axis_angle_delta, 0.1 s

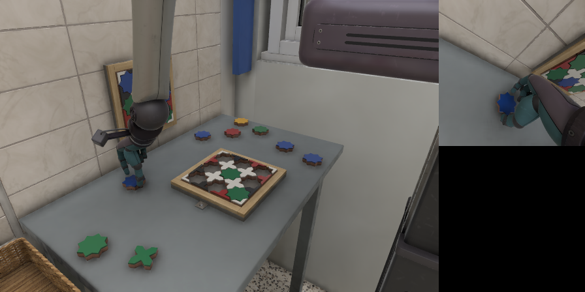R 551 161 29, 0 0 -100, 97 -22 0, 38, tips 15 10 124, 15 83 126, 6 43 74, -10 40 66, -21 39 60. Base. Camera -7 540 449, 52 -71 -47, -81 -59 -1

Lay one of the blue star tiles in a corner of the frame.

position: 0.0 0.0 -1.0; rotation: 0.28 -0.61 -0.74 0.1; gripper: 3.2; thumb: 0.0 0.4 0.0; index: 0.0 -0.5 0.0; middle: 0.0 0.0 -0.1; ring: 0.0 0.1 -0.1; little: 0.0 0.0 0.0
